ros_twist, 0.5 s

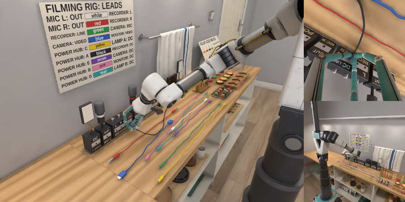R 611 -37 45, 51 -1 -86, 1 100 0, 2, tips 0 -15 197, 5 1 200, -2 1 199. Base. Camera 48 555 600, 52 -72 -46, -81 -59 0

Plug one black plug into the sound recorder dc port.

twist: {linear: {x: 0.017, y: 0.003, z: 0.003}, angular: {x: 0.00, y: 0.00, z: 0.00}}
gripper: {position: 0.052}
thumb: {thumb_x: 0.000, thumb_y: 0.000, thumb_z: 0.000}
index: {index_x: 0.000, index_y: 0.000, index_z: 0.000}
middle: {middle_x: 0.000, middle_y: 0.000, middle_z: 0.000}
cmd_vel: {linear: {x: 0.000, y: 0.000}, angular: {z: 0.000}}
